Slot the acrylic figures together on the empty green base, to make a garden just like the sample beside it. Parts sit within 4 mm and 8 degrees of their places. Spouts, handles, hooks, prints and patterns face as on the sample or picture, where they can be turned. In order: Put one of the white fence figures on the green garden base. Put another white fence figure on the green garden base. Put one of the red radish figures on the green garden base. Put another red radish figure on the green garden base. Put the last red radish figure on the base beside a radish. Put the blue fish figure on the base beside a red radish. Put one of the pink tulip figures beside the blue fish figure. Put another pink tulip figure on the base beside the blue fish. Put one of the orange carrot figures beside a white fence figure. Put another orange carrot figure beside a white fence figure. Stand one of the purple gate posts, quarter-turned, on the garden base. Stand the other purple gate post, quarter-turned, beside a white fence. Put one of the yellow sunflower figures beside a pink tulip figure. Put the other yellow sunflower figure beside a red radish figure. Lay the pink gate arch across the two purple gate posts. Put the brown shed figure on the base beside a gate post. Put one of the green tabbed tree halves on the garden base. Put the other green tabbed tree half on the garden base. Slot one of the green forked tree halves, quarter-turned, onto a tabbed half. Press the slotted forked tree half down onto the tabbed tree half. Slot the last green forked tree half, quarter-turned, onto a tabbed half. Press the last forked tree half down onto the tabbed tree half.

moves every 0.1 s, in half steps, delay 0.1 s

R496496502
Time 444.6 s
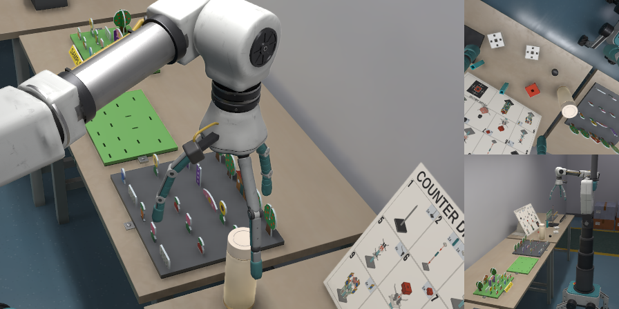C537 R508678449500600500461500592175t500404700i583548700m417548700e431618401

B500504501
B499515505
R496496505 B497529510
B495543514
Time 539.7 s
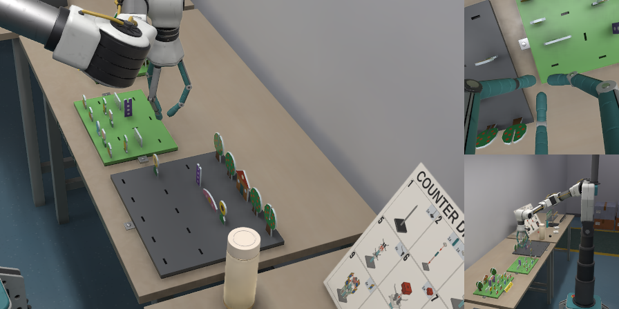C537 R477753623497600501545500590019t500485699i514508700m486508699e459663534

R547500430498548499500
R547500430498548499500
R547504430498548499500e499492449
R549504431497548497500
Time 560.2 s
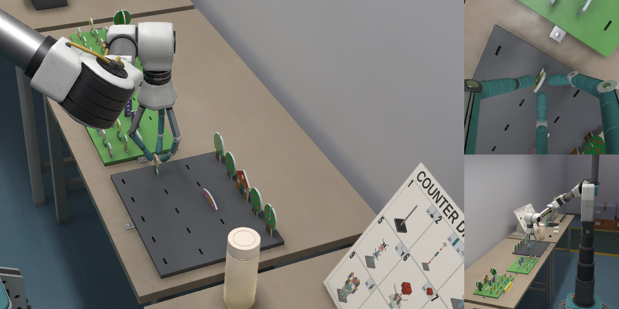C537 R474767601500600500592500540019t500485699i514508699m487508699e454668515

hold
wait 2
R494500500t500504500i496498500m504497500
hold
R496502499t500504500m504498500
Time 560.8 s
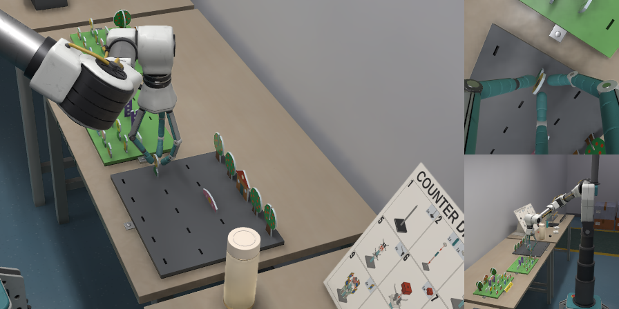C537 R474768601500600500592500540014t500487699i512507699m489507699e454669515

R497500500t500504500i497498500m504498500
Rt500504500i497498500m504498500
R497496500t500501500i496498500m504497500
R497482500t500499500i496498500m499500500
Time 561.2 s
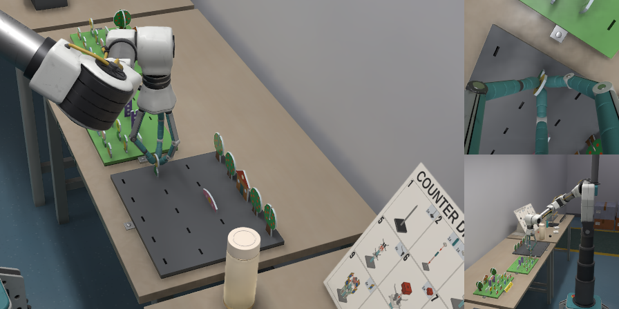C537 R474768601500600500592500540006t500491700i509505699m493505700e454669515

R497464503i496497500m499500500
R488436516i496497500
R477418536t500505498i495497497m506496497e517472514
R460416565t500516494i482490491m520488491e519478540
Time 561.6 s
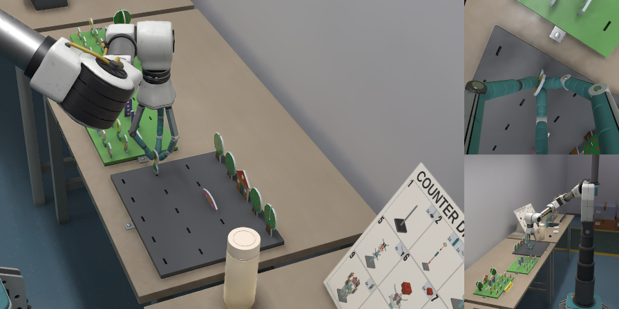C537 R473762602500600500592500540005t500489700i505503700m492505700e455667515

R446428588t500526488i471483483m530482483e518488565
R436444606t500528487i468480480m532481481
R431454614m532481481
R428464618t500525489
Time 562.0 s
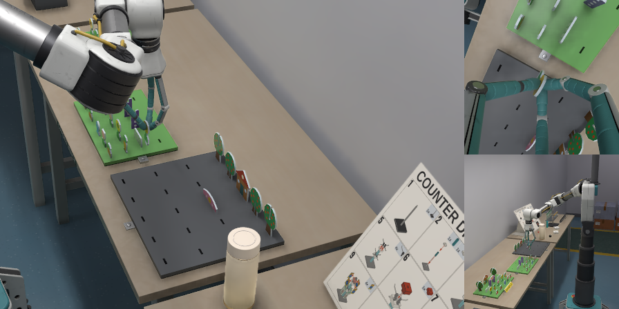C537 R466752614500600500592500540000t500493698i503503698m496503698e457665524

R427470619
R427478619501500498500e490510610
R425482621e484508613
R427488619e478506615
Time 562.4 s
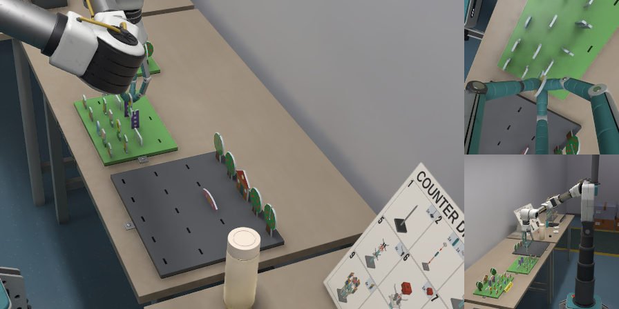C537 R455747633500600500592500540000t500493698i503503698m496503698e456668542

R427494619501500498500e468508617
R427506619e459510618
R428520618e451512616
R432540610
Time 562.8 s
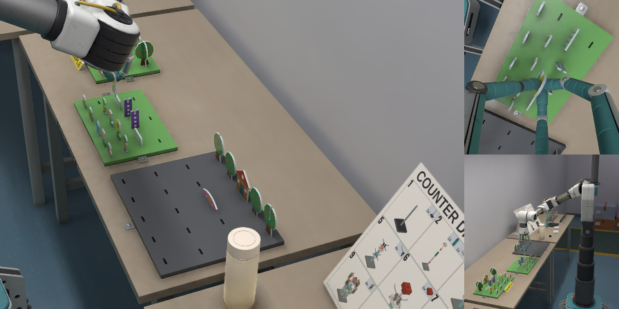C537 R443746653501600500592499540000t500493698i503503698m496503698e452669562

R439560598
R454574572
R470578548
R482566524
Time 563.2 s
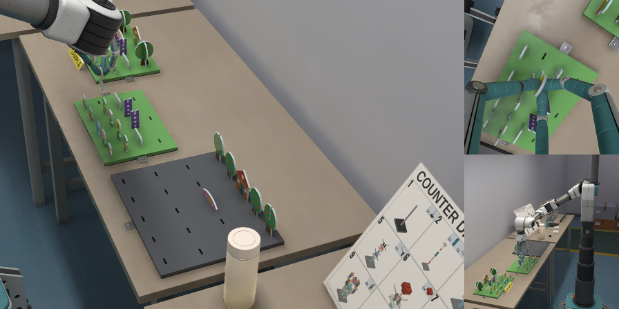C537 R433756671501600500592499540000t500493698i503503698m496503698e440674581

R491550511
R495528503501500498500
R499512502
R499502502501500498500
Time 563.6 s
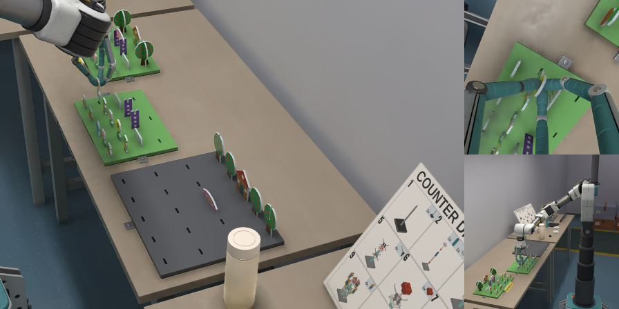C537 R431764673501600500592499540000t500493698i503503698m496503698e437676582

R497500500
hold
hold
hold
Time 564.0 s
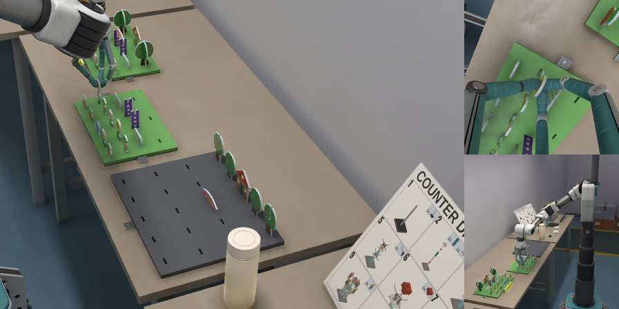C537 R431765673502600501592498540000t500493698i503503698m496503698e437677582

hold
R496502502
R495504503
R495506503
R497506503
R499508502
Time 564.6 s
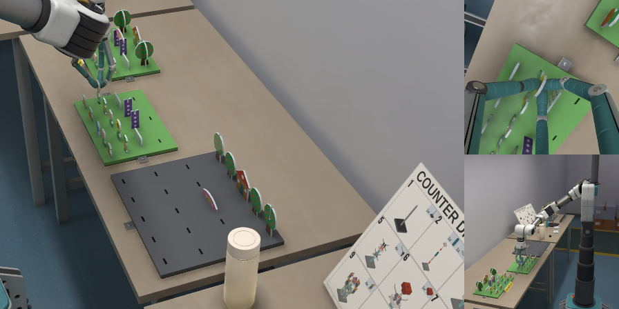C537 R431766673502600501592498540000t500493698i503503698m496503698e436677582

R497510500
R497512500
R497512500
R498514499
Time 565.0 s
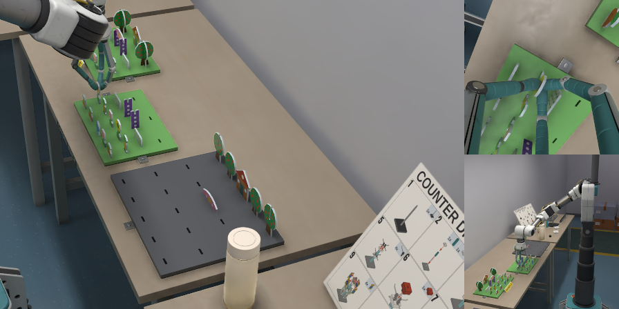C537 R431767673502600501592498540000t500493698i503503698m496503698e435677583

R498516499e497500503
hold
hold
hold
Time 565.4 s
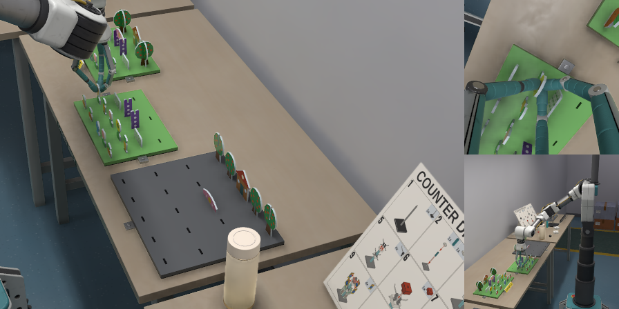C537 R431769673502600501592498540000t500493698i503503698m496503698e435677583

hold
R500506500t500513495i483490492m517490492
R500504500t500501500i500500501m500500501
R500502500t500499500i501500500m499500500
R500500500t500499500i501500500m499500500
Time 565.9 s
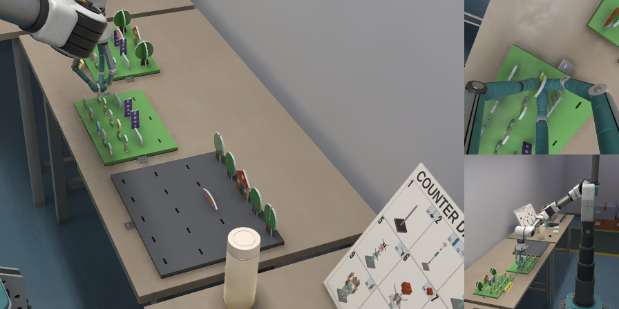C537 R431769673502600501592498540000t500492698i504504699m495504698e435677583

R497486500t500498499i501500499m499500499
R500468497t500498500i502501500m498501500
R513444482t500494500i507503500m495503500
R528430461t500494502i507503501m494503501
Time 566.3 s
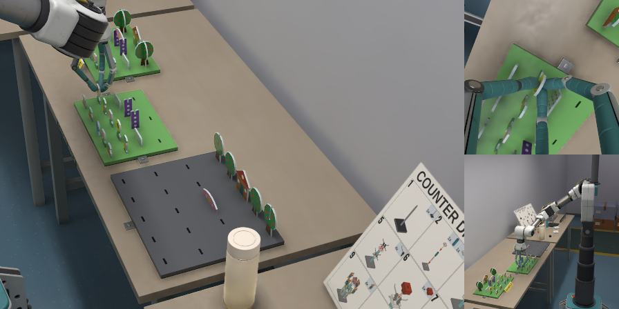C537 R431767673502600501592498540006t500489698i506505698m493505698e436677583

R550438435t500496502e561476432
R567454413t500500501i503501501
R577470398m498500500
R581480393499500502500i501500500m499500500
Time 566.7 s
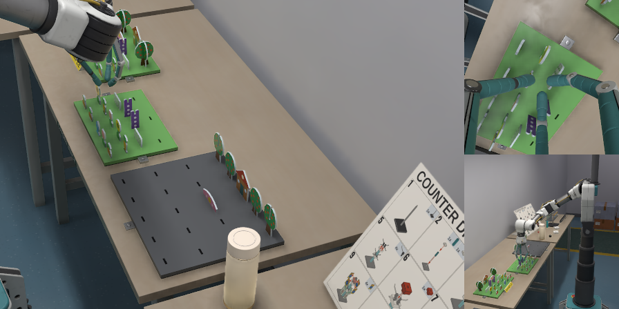C537 R440757662502600501592498540018t500484700i513508700m487508699e447673568

R581488390
R581492390e540480395
R583496392
R584496390
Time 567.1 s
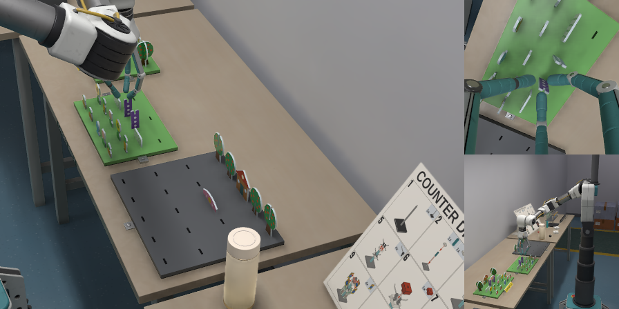C537 R452755646501600501592498540019t500484700i514508700m487508699e452672555

R583500392
R581500390499500502500
R583502392e514474407
R583502392
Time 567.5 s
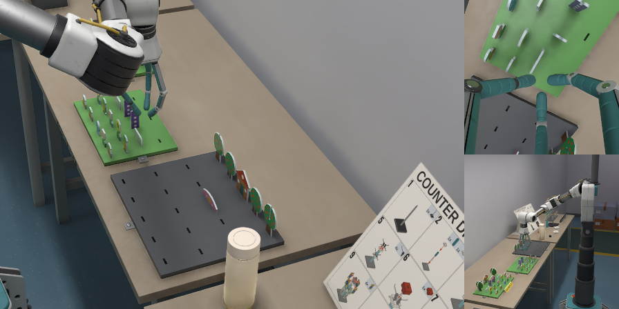C537 R466756628501600501592499540019t500484700i514508700m487508699e456669538

R584504390
R584506390
R584510390
R583514392e496478431
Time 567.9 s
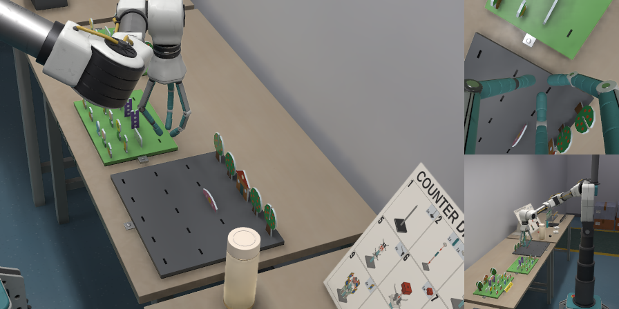C537 R482757608501600501592499540019t500484700i514508700m487508699e457664519

R580518392e495478435
R581524393
R577534398499500502500
R571544405
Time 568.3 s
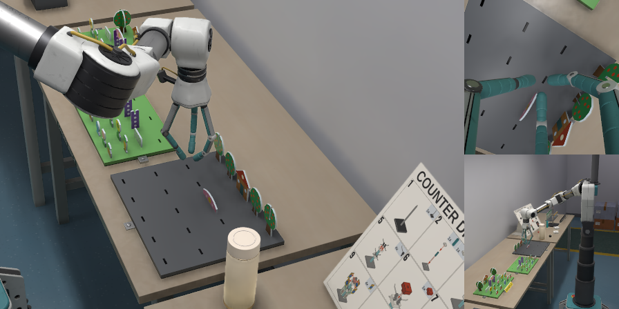C537 R496760590500600501592499540019t500484700i514508700m487508699e456661510

R555558426
R535566451
R517560475
R503548490
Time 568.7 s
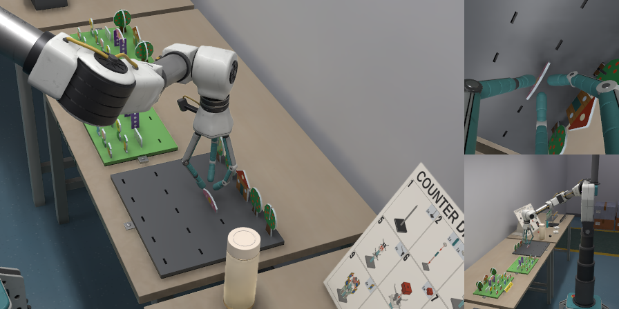C537 R505770578499600500592501540019t500484700i514508700m487508699e455664509

R498526499
hold
R497502500
hold
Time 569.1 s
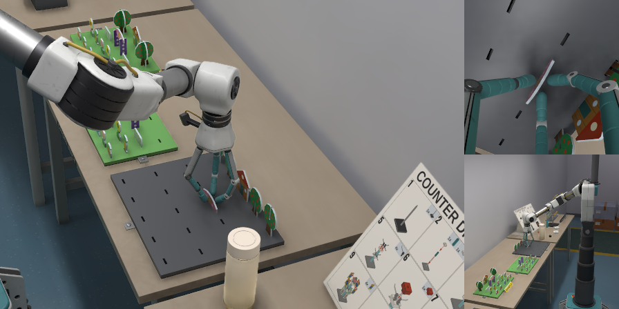C537 R505775578500600500592500540019t500484700i514508700m487508699e454665510

hold
hold
R497498500t500505500i496498500m504498500
hold
R496500499t500505500i496497500m504498500
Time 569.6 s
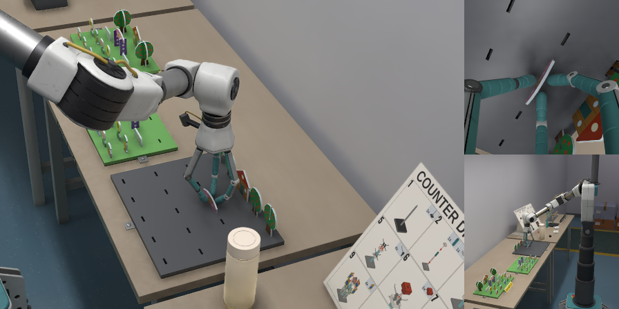C537 R505775577500600500592500540014t500487700i512507700m489507699e454665510

Rt500505500i496497500m504498500
Rt500505500i496497500m504498500
R497496500t500500499i499500500m504497500
R497482500t500499500m504497500
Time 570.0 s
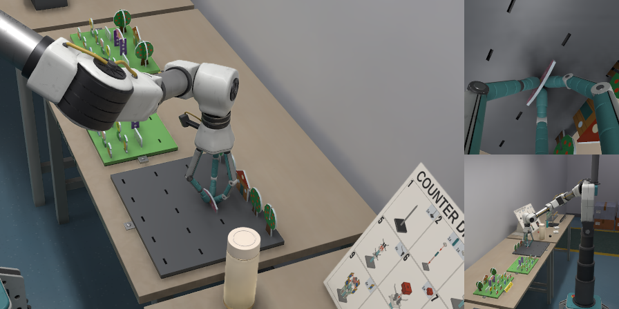C537 R505776577500600500592500540006t500491700i508505700m492505700e454665510

R496464505m505496500e506478490
R487436518t500507498i491495497m507495497
R473418538t500519492i479487490m519488489
R454418566t500528487i468481482m530482481
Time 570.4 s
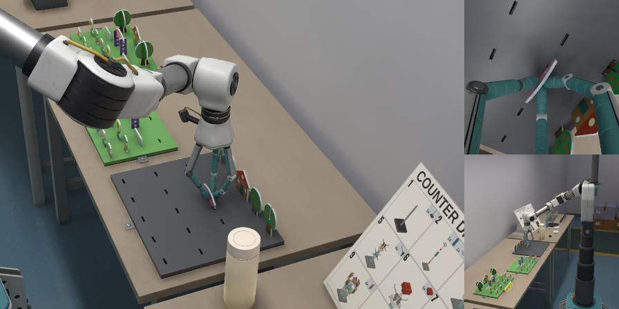C537 R504770579500600500592500540002t500491700i506504699m496503700e455662508

R440428585t500528487i467480480m532481480
R428444602
R423456611500500500500m531480481
R421468614m532480480e511510564
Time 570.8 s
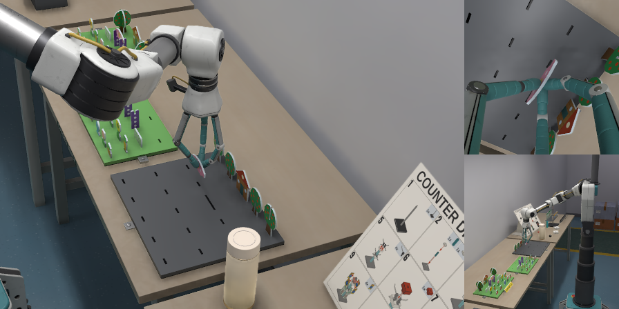C537 R495759592500600500592500540000t500493698i504504698m497503699e457661513

R419474615e508512570
R419478615501500498500e507514577
R419482615e502518584
R419484615e498518588
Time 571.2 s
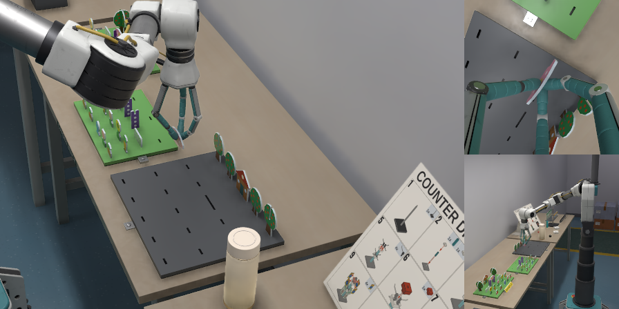C537 R482755611500600500592499540000t500493698i504504698m497503699e458664526

R418488614e494518593
R417490616e490518597
R418494614e485518600
R419500615501500498500e480520604
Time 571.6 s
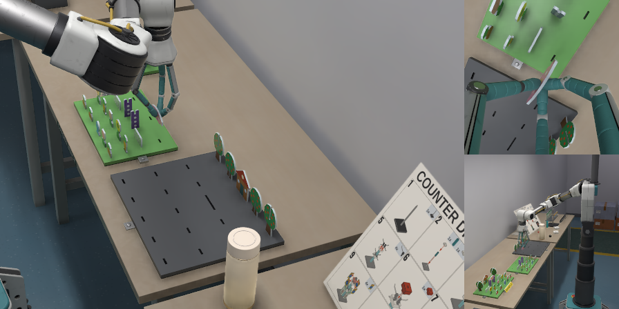C537 R471753628501600500592499540000t500493698i504504698m497503699e458666538

R423508611e474520601
R432520597
R445532577
R464538548501500498500
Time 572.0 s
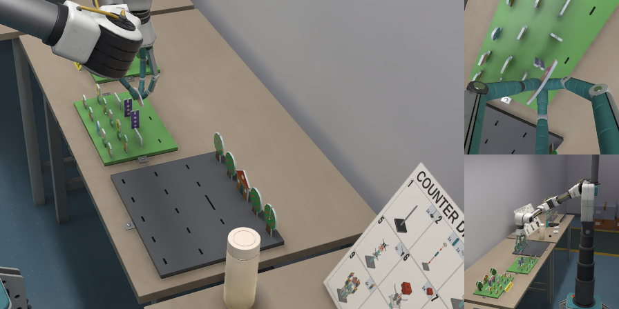C537 R459754646501600501592499540000t500493698i504504698m497503699e454669555

R480536523
R492524506
hold
hold
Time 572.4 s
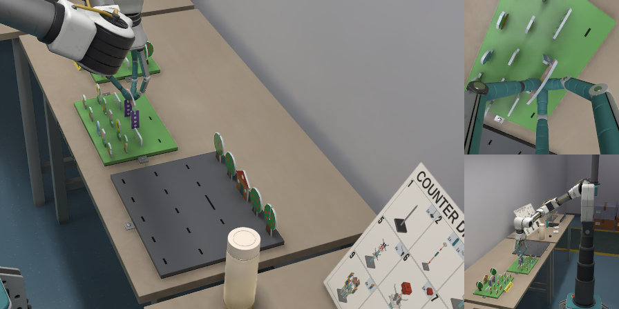C537 R454761652501600501592498540000t500493698i504504698m497503699e450673561

hold
hold
R497500500498498499500
R498502499497494500500
R498504499496492499500
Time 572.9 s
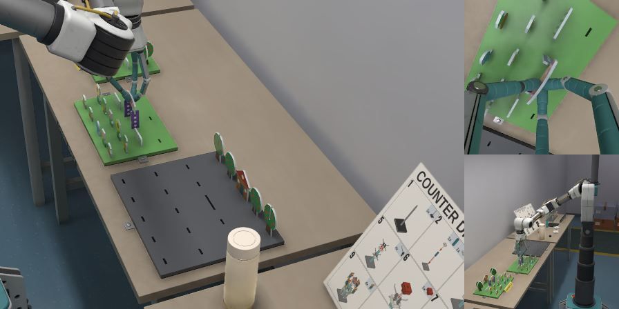C537 R455761652502600501591498540000t500493698i504504698m497503699e450673561

R498504499
R497506500
R497508500
R497510500
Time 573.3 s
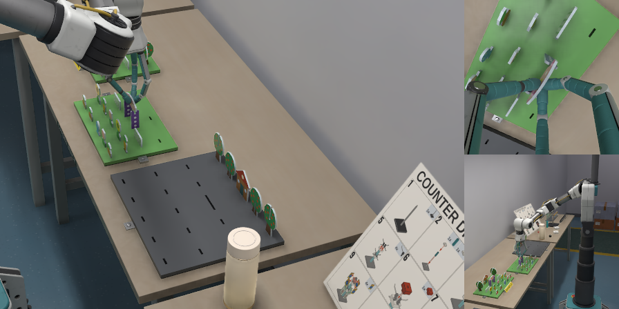C537 R455762652502600499590499543000t500493698i504504698m497503699e450673562

R497512500
R497514500
R497516500
R497516500
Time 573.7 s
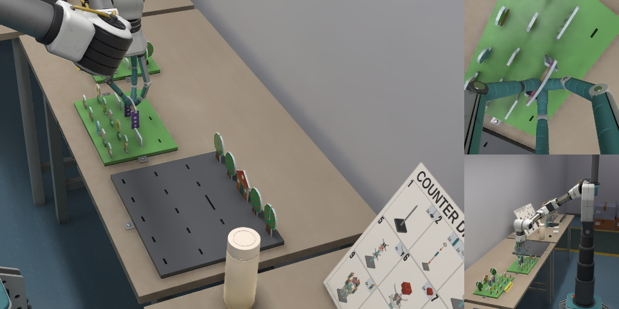C537 R455764652502600499590499543000t500493698i504504698m497503699e449673562

R497516500
R497514500
hold
hold
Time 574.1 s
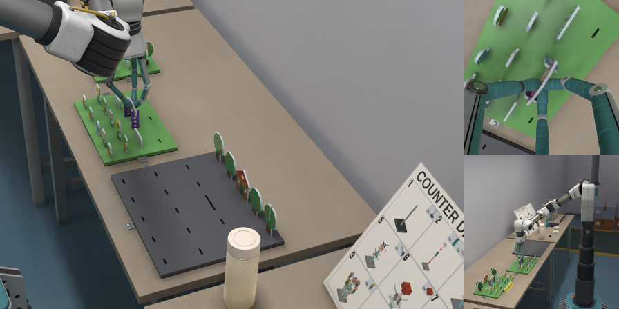C537 R455766652502600499590498543000t500493698i504504698m497503699e448674563

R499506502t500520492i476485487m524485487
R500504500t500507497i491495496m509495496
R500502500t500499500i501500500m499500500
R500498500t500499500i501501500m499501500
R497484500t500499500i501501500m499501500
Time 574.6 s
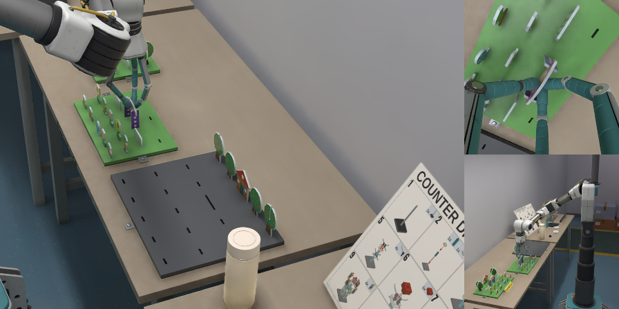C537 R455766652502600499590499543003t500490698i506505698m495504699e448674563

R501464496t500499500i501501500m499501500e515482489
R520440480t500495500i505502500m494503500e528470471
R542428457t500493500i506502500m493503500e537460450
R569434432500502500500t500495501i505502501e540462429
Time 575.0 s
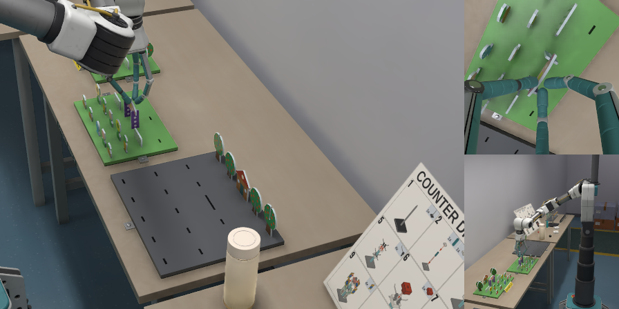C537 R458758649502600499590498543014t500485698i510507699m490507699e452670559

R586450413t500499501i503501501e538464416
R599466403m498500501e533468412
R602476400500502503500i501500500m499500500
R603484399i501500500m499500500
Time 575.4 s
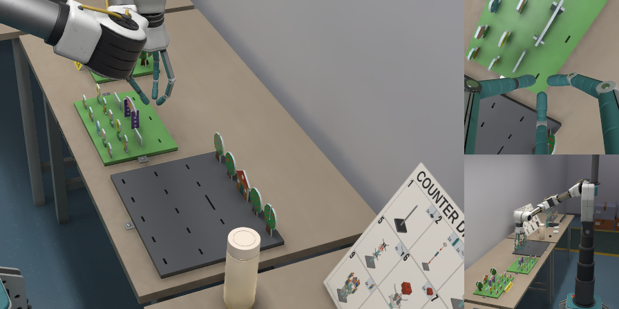C537 R471752636502600500591498542019t500484699i513508699m487508700e457666548

R603486399
R604490397
R604492397500502500500e510474433
R604496397e508474441
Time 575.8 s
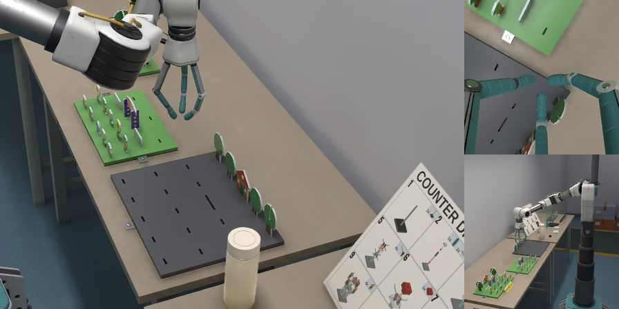C537 R488750619501600500591499542019t500484699i514508699m486508699e459662535

R604498397e506476447
R603502399e504482456
R601506397500502500500e501486462
R602516400e500492476
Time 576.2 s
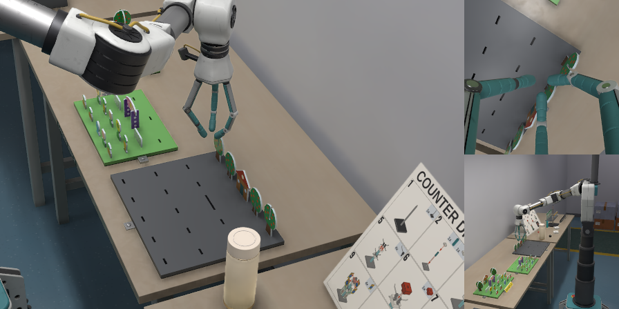C537 R508751600500600500591500541019t500484699i514508699m486508699e461658523

R596526403e499498489
R575546425
R550562448
R523562473
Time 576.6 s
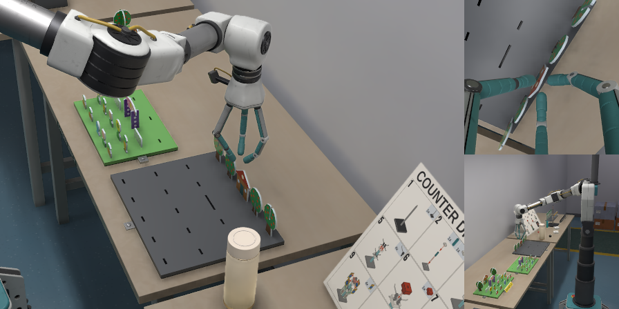C537 R522758587500600500591500540019t500484699i514508699m486508699e460658523

R509550489
R500528497
hold
R496502502
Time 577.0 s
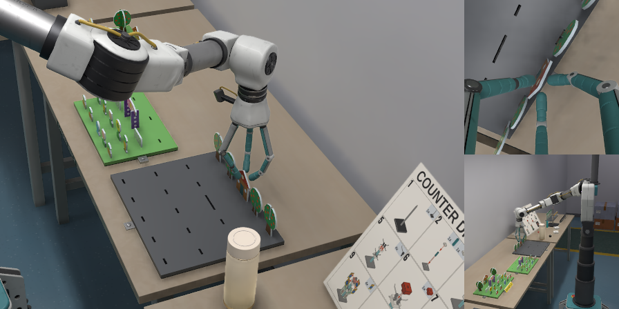C537 R523765585500600500591500540019t500484699i514508699m486508699e459661525

hold
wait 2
R497498500t500505500i496498500m504498500
R496500499
Rt500505500i496498500m504498500
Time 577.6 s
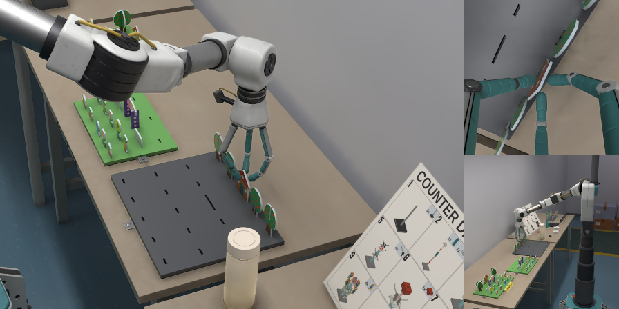C537 R523765585500600500591500540014t500487699i512507699m488507699e459662525

Rt500505500i496497500m504498500
R497498500t500505500i496497500m504498500
R497494500t500500499i496497500m504497500
R497482500t500499500i500500499m505497500
